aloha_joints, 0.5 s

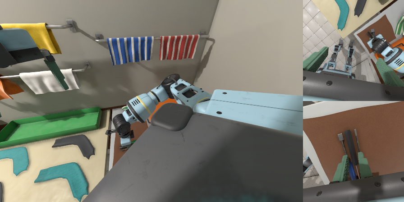R joints 90 47 -107 109 68 -68 17, 399 -235 815, 1 -2 -100, 77 -63 2, 22. L joints 128 -3 -73 67 -74 112 -104, 427 -61 1279, 0 0 -100, 0 -100 0, 110. Torso joints 485. Base. Head -54 40. Camera 105 -69 1417, 45 -62 -64, -81 -58 0
[2.233, -0.053, -1.277, 1.162, -1.291, 1.959, -1.810, 1.00, 1.567, 0.826, -1.875, 1.904, 1.194, -1.188, 0.304, 0.20, 0.485, 0.000, 0.000, 0.000, -0.948, 0.700]

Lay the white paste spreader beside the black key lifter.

[2.233, -0.053, -1.277, 1.162, -1.291, 1.959, -1.810, 1.00, 1.647, 0.881, -1.819, 1.994, 1.280, -1.280, 0.297, 0.23, 0.485, 0.000, 0.000, 0.000, -0.948, 0.700]
